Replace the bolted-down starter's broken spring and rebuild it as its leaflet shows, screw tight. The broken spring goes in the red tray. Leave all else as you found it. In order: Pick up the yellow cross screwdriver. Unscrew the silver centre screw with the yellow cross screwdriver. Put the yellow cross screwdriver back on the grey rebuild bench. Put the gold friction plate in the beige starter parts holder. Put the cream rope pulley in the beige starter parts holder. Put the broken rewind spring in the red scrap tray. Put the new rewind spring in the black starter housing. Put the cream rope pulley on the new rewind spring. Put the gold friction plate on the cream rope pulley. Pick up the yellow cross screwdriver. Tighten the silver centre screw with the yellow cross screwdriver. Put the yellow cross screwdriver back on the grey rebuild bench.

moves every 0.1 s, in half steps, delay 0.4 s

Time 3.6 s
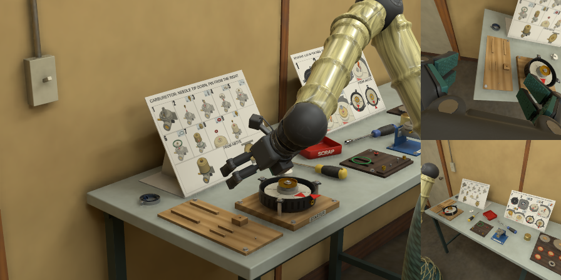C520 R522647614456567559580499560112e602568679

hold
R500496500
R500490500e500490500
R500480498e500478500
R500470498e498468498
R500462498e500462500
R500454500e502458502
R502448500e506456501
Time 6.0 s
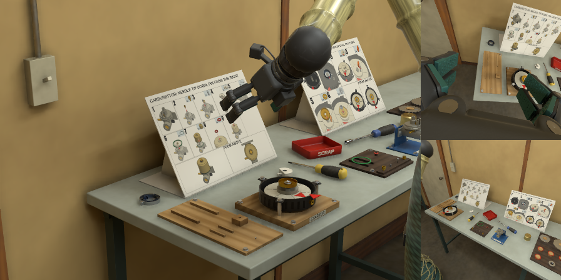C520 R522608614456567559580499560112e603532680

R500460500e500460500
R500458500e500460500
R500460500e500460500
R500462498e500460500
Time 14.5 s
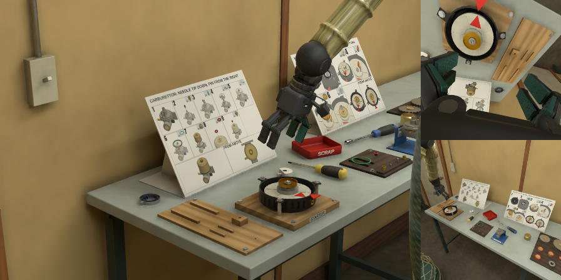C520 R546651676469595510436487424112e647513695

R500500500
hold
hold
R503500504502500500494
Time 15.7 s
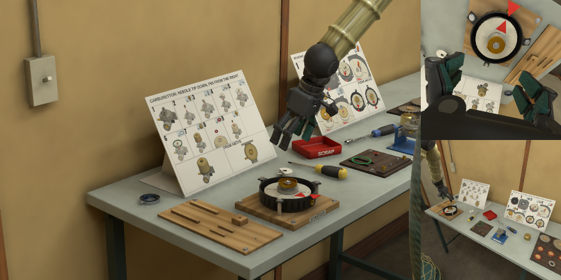C520 R555654689472595516438495422098e655515699

R573524582e575528518
R572524580502502498491e572530515
R570524578503502495500e567530512
R567530577503500495494e559532513
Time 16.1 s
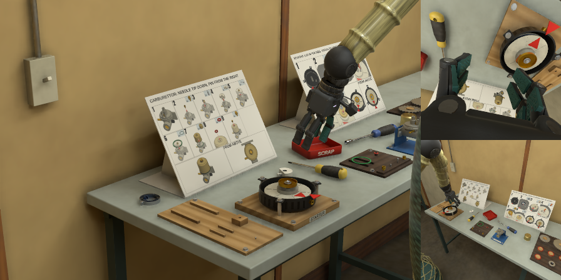C520 R571660706473595517438497422079e672521706

R556546569e536534520
R541564553e509536527
R519564535e487534527
R503552516e480528524
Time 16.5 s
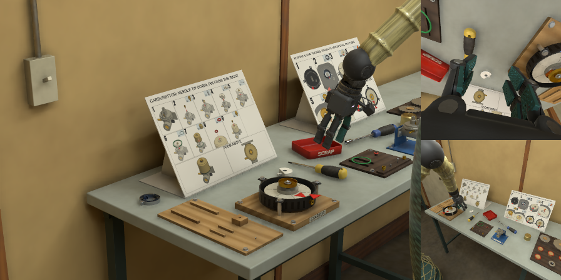C520 R586665724475595519437499422062e689528710

R499528504502502500500e485516515
Re493504505
hold
hold
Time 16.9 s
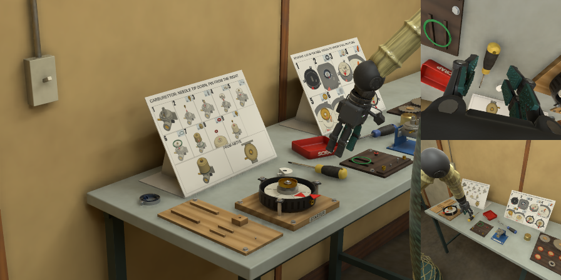C520 R596678736476595519437499422057e693536715

hold
hold
R493520503
R485540507
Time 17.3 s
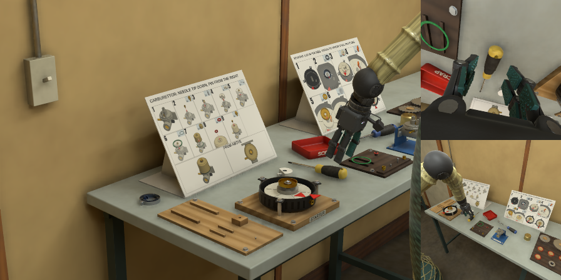C520 R596681736476595520437500423057e692538717

R483548509500500498500
R487542508e476532523
R489534506
R493528503
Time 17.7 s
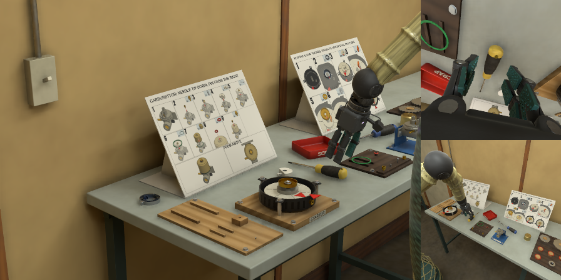C520 R595683737476595520437500423057e690539718

R494522503
R496516501
hold
hold
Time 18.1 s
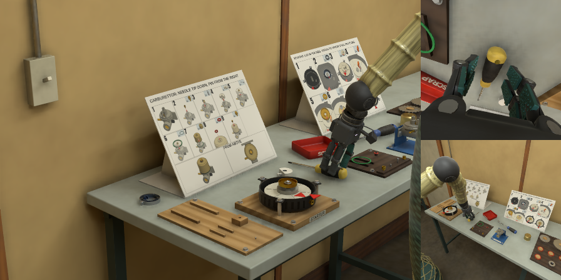C520 R592692739477595520437501423057e684546723

hold
R500500500500500500460
R500500500500500500460
R500500500500500500460
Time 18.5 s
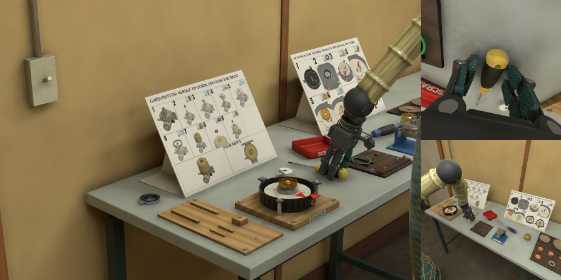C520 R591696739477595520437500423057e682548725

R500502500500500500468
hold
hold
hold
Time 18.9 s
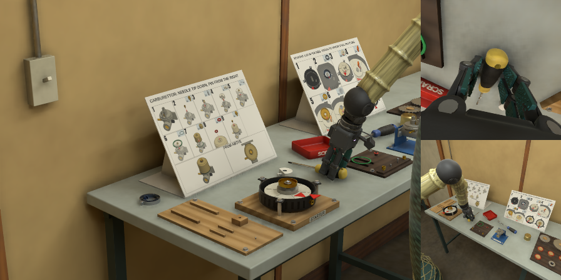C520 R591696739476595520437500423032e682548725

hold
R498470500497502496500
R498434500495502493500e496442466
R498404498492500489500e515440461
R499390496491498485500e536454465
R498386498489496484500e543470471
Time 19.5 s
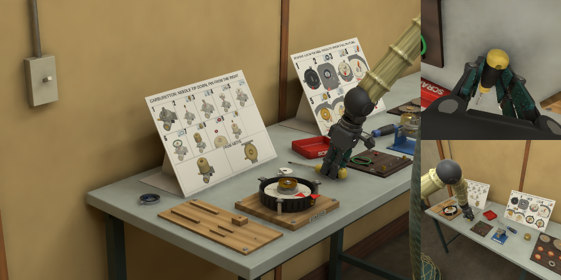C520 R592695739477595519437500423032e682548725

R496390501486494480500e535480479
R496406501484482470500e500486490
R493422497482468461500e459488498
R489434498481460455500e429486501
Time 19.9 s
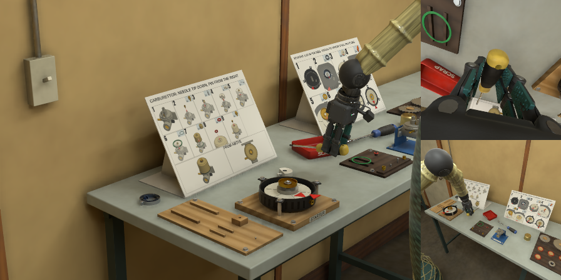C520 R591675739485598514437501423032e686537718

R489438498481458453500e412484498
R494440499481456451500e404482496
R494444499482456450500e397484491
R491456498486458450500
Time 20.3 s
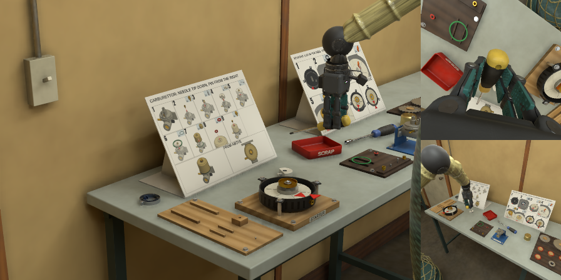C520 R590656739507600501451504413032e687534715

R489472496492460449500
R491492494500460445500
R490508492506460444500e360500470
R490516492510462445500e361510467
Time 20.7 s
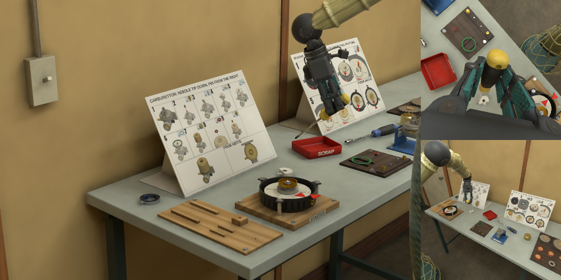C520 R589644740542591496483503402032e668530714

R488518492510462445500e365516463
R488524492510464443500e362528461
R486532490512468443500e358546460
R482550489516480442500e351574463
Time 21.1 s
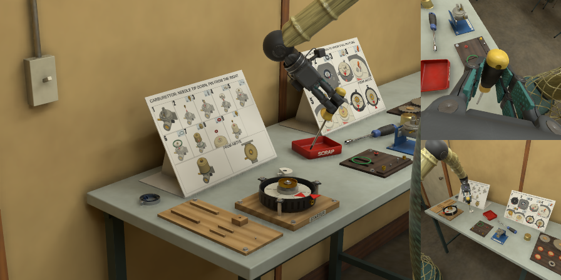C520 R587643739572568513513504401032e640528709

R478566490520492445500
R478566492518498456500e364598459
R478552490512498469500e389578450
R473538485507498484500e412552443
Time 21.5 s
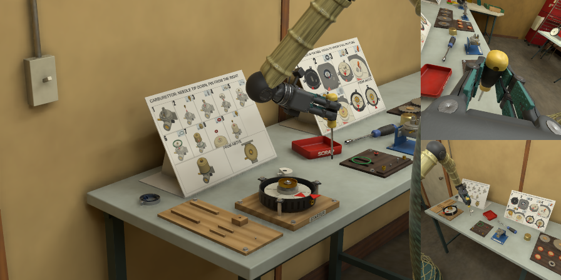C520 R585649737588532536538501407031e611534701

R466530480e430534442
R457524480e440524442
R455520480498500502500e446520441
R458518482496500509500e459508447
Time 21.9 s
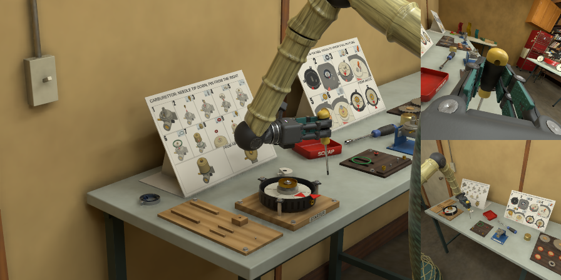C520 R580662735592501540540500408031e583554692

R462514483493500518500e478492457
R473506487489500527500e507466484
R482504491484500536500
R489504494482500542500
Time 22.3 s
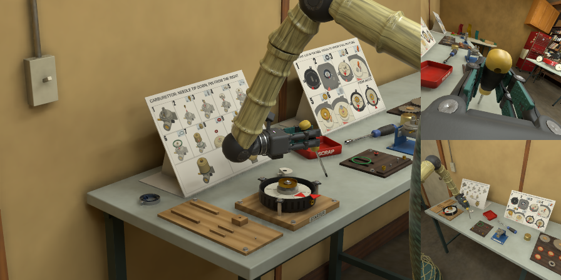C520 R571668731592501540540500408030e569560679

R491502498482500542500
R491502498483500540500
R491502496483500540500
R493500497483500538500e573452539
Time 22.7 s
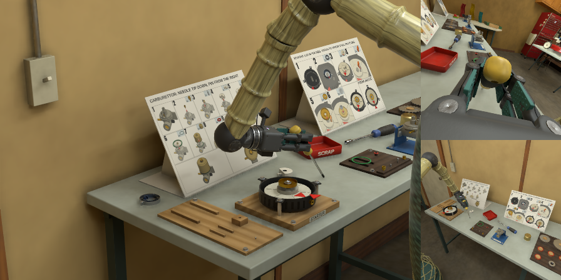C520 R565669729589523539540500408031e569555675

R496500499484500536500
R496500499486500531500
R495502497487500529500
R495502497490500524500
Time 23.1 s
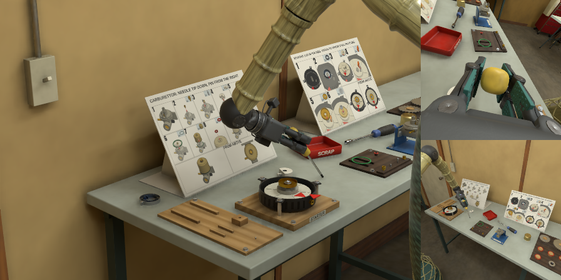C520 R564670728578552534540500408031e581542681

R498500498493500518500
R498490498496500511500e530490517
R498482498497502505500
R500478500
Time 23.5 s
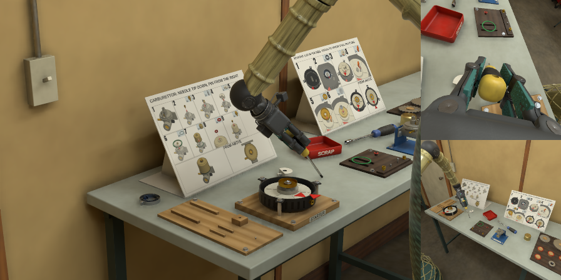C520 R563670728565571529540500408031e595535688

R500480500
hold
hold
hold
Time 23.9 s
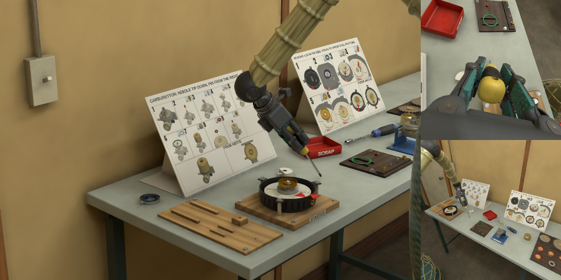C520 R562668727560576526540500408031e602531691

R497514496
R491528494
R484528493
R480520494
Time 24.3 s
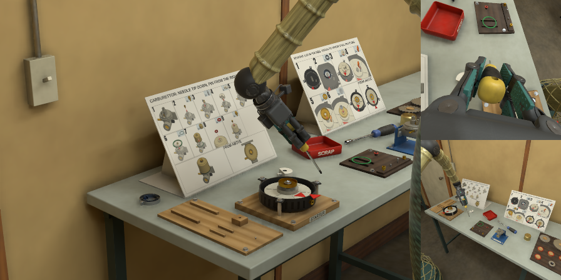C520 R562666727560576526539500408031e603530690

R482514491500498500500
R484508491
R489490494500500502500
R495472497
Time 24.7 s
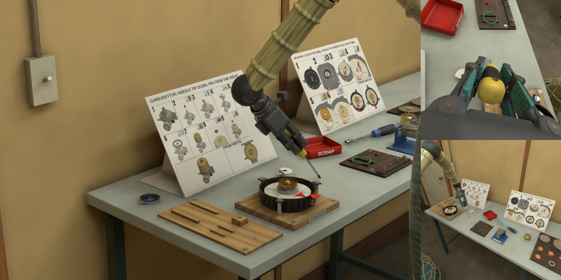C520 R560671726561575526539500408031e599533690

R500476500
R502490500
hold
hold
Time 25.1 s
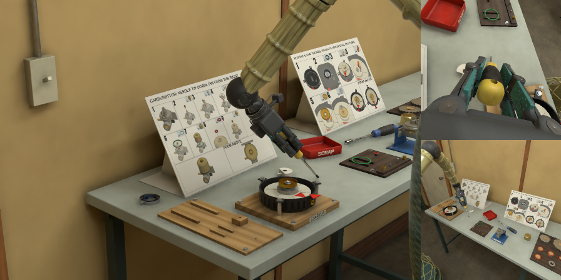C520 R557671725561575527540500408031e596535689

R499470492505508505500e517480495
R497438484510518512500e534456483
R497414472514526520500e547436471
R494406458515534526500
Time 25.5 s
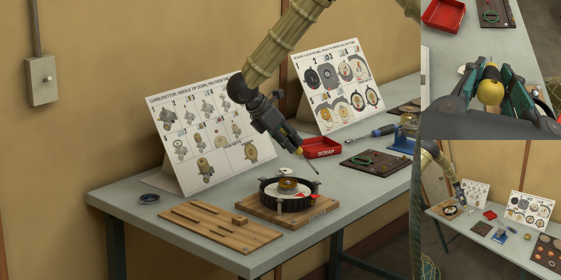C520 R557669725560575526540500408031e597533688

R491412441513544536500
R490426425511552545500
R491442412507560549500
R490454404504566552500e589436463
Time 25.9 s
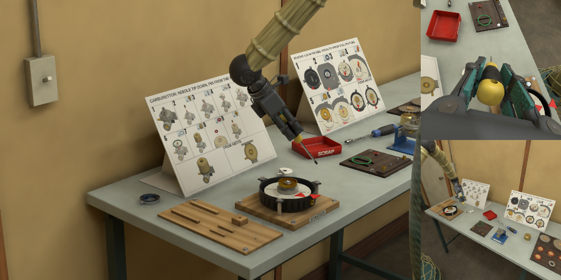C520 R556655721555580524525512404031e604524685

R488470405500574553500
R491484412497578549500
R494496434497576537500
R496504456496572523500
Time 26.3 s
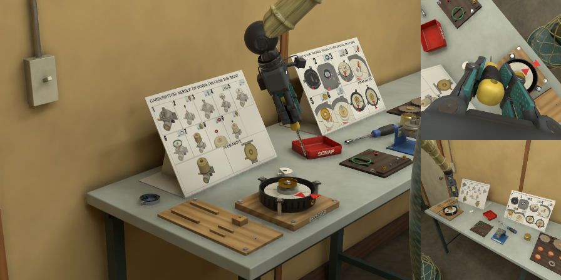C520 R554640704533593513480521404031e620508675

R495510472496562513500
R497510484498550509500e490492471
R500514490499534506500e491496485
R501516494501518504500
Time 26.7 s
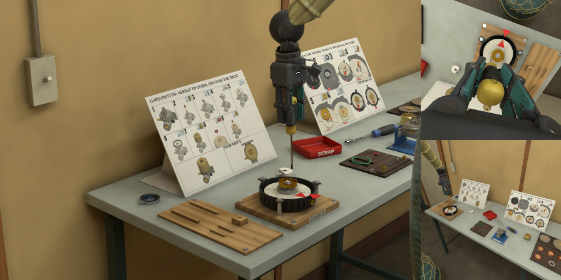C520 R553637688506600503428506431031e633497664

R500510498500508500500
hold
R500500500500500500500
hold
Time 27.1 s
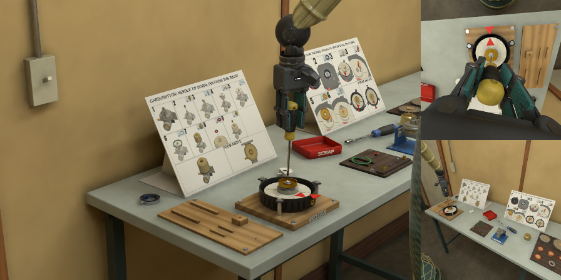C520 R552640684500600500409501458031e631495658

hold
R500502500
R500506500
R500508500
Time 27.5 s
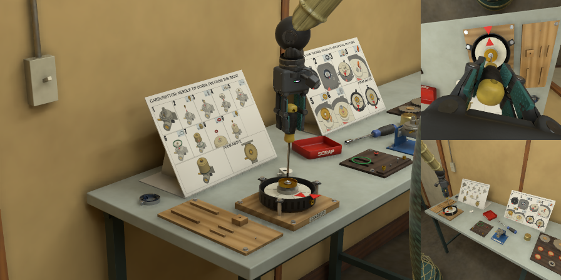C520 R552641684500600500408501460031e630495657

R500508500500498500500
R500510500500488500500
R500510500500472500500
R500508502500436500500
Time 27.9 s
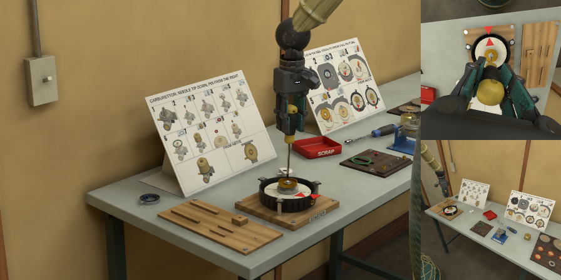C520 R552642685501600500408501460031e629495658

R500506502500402500500
R501506504498388500500e553538600
R501504504498386500500
R498504502498384500500
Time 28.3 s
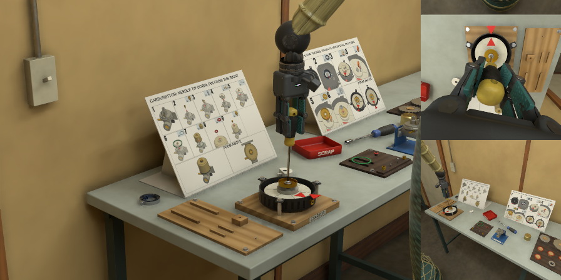C520 R552644685501600501416501446031e629496660

R498504500498382500500e547556599
R498504500498382500500
R498502502498384500500
R498502500498384498500e536566585
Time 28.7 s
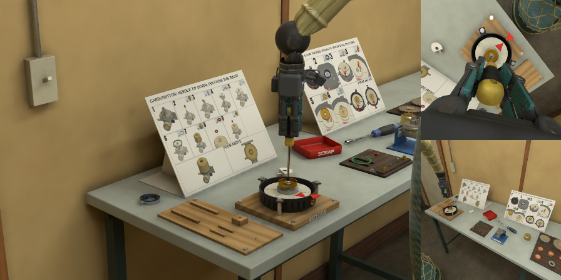C520 R552644685501600501483501401031e638503678

R498502498498384498500
R498502498498384498500
R498502498498386500500e524562561
R500502498498386500500
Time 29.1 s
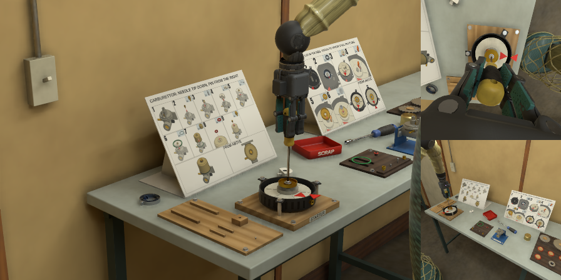C520 R552644686500600501565501424031e647514696

R500502498498388498500
R499502496500390498500e512554541
R499502496500390498500
R502502498500390498500
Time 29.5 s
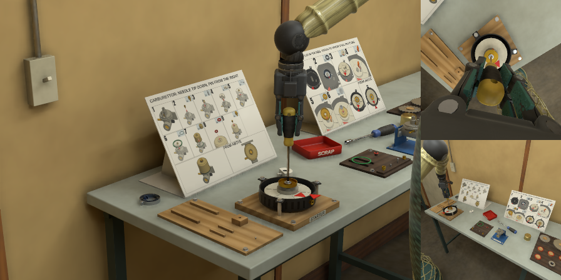C520 R551644685500600501600500500031e653527710

R502502498500390498500e508546531
R502502498500390498500
R502502498500392498500
R502502498500418498500e501530516
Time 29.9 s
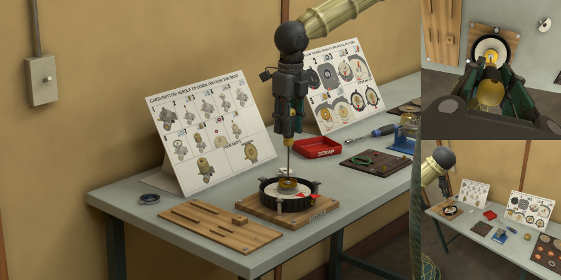C520 R551644685500600501567499574031e656537719

R500502498502462498500
R500502500502490498500
hold
hold
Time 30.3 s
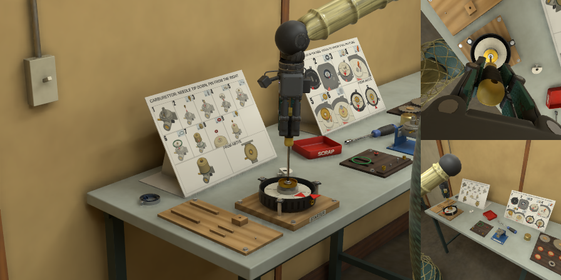C520 R551644685499600500495500600031e658546724

R500494500
R498488498500508500500
R498488498500544500500
R500494498500584500500e495470483
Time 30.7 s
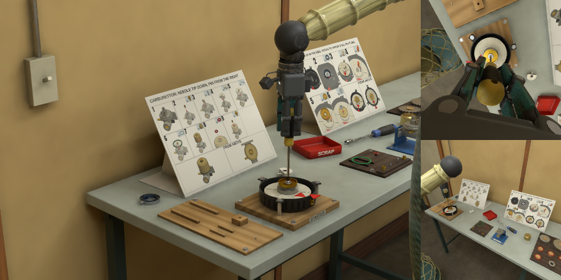C520 R551644685500600500485500599031e658548725

R500498498500602500500
R498500500500606500500e491462475
R500498502500606500500
R500498500500608500500e492458469
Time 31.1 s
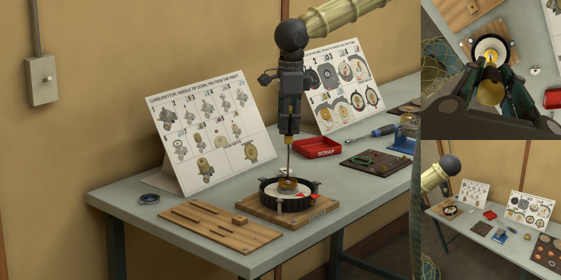C520 R551643685500600500507500600031e658546724

R502498498500610500500
R502498500502610500500e489452461
R500498500502612500500
R500500500500614500500
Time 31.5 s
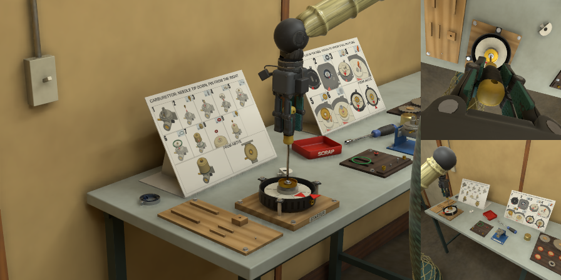C520 R551643685500600500576500564031e656538719

R502498500500614502500e482444448
R502498498500616502500
R502498498500616500500
R501498496500616500500e468444429
